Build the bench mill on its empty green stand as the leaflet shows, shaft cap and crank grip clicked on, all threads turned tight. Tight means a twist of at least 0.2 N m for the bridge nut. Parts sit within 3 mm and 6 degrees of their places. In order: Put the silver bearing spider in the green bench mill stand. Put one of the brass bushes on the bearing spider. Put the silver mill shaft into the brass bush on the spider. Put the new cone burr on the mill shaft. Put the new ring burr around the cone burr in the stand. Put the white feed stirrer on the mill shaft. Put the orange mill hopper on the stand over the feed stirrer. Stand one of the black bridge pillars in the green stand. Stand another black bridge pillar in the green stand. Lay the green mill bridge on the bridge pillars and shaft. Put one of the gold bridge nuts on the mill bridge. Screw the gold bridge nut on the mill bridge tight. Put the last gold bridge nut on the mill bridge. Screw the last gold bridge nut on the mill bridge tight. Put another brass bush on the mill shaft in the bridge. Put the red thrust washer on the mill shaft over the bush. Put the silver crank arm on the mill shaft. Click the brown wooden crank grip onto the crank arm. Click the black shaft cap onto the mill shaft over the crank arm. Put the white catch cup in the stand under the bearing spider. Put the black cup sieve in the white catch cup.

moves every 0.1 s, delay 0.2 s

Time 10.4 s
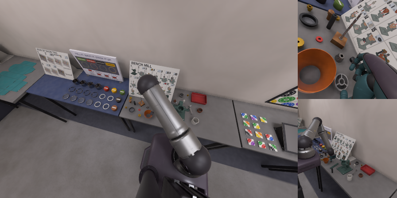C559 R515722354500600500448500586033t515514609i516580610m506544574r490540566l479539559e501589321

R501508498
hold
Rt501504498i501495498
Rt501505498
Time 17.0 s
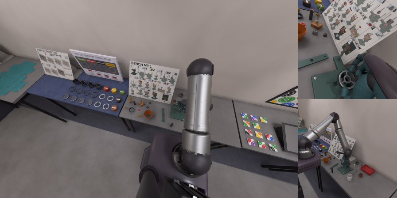C559 R572698345484598494449497586024t517520606i516573608m506545565r490542557l478541552e555573327

Rt500498500i500502500
Rt498496501i500504500
Rt498496501
hold
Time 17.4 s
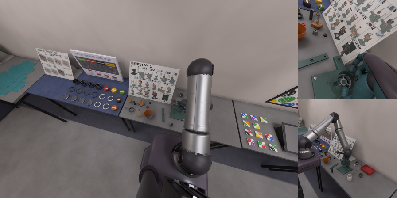C559 R572698345484598494449497586025t516520606i516575608m506545565r491542557l478541552e555573327

Rt498497500
hold
R501497499t499497500
R501490499t501497500
R501477499t501497500
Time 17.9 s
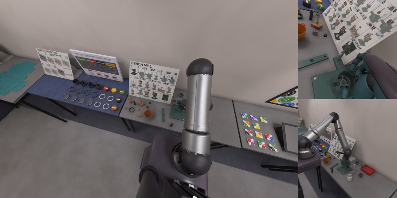C559 R572698345484598494449497586029t515518607i516577608m506545565r491542557l478541552e555573327

R501462499t501500500m500499504r499499502l500500502
R501450499m500499506r499499504l500500503
R500442498m500499507l501498505e482458470
R500444498m500500505l500499503
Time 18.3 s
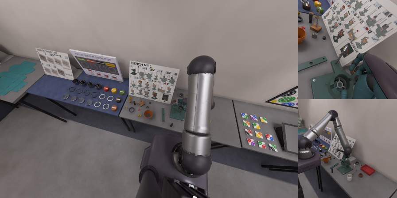C559 R572690345484599494449496586031t515515607i516577608m506544567r490542558l478541553e553568324

R500453499m500500503r500500502
R500468499m500500502r500500502l500500502
R501482499r500500502
Rr500500502
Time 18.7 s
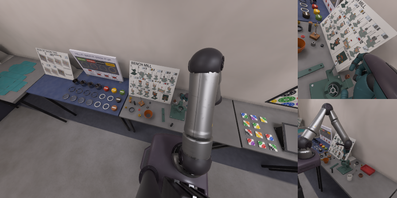C559 R573673345484599495449496586030t515516607i516577608m506544573r490541562l478540557e548555315

Rr500500502
Rl501499501
hold
Rr500499501
Rt501499503i499503505
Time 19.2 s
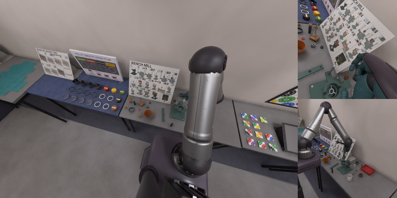C559 R573670345484598494449497586030t515516607i516577608m506543574r490541565l479539560e547552312

Rt504492512i498512514
Rt500483516i498521515
Rt498477512i500522509
Rt498481504
Ri501505499
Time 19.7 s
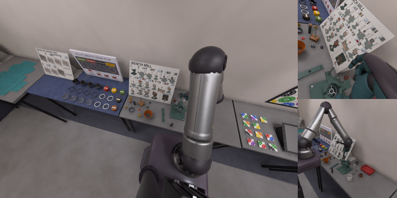C559 R573670345484598494449497586052t517503622i514596624m506543574r490540566l479539560e547552312

Rt500496499
hold
Rt499505501i500495501
R501497501500503499500t499511501i500489500
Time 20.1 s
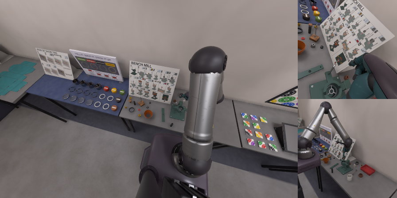C559 R573670345484598494449497586070t516488623i515602625m506543574r490540566l479539560e547552312

R503496505501507498500t500513501i500491500
R509500516501511497500t500512500i500494499
R516507528502514496500t500512500i500492499
R523517539501515496500t500512500i500490500
